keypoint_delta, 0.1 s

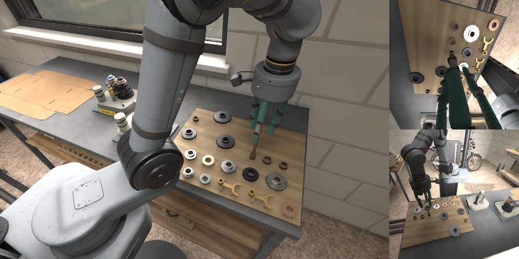R 176 410 399, -1 100 -1, 46 0 -89, 48. Base. Camera 557, -3 70 71, 100 4 0

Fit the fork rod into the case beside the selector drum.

R499502501501500499501500499 B500500500
